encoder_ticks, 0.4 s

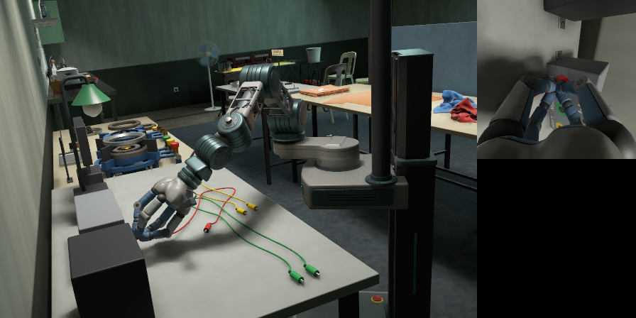R joints 12 -90 49 78 33 8 69, 528 528 60, 64 45 -62, 76 -33 56, 5, tips 0 -12 156, 9 0 154, 0 12 155, -17 0 156. Torso joints 541. Base. Camera 60 1387 502, 23 -93 -29, -97 -21 -10
2183,1029,2604,2937,2418,2141,2835,5,0,-12,156,9,0,154,0,12,155,-17,0,156,541,0,0,2048

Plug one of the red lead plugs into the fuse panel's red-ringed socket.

2183,1029,2603,2937,2419,2142,2835,15,0,-21,157,20,0,157,0,20,157,-21,0,156,541,0,0,2048
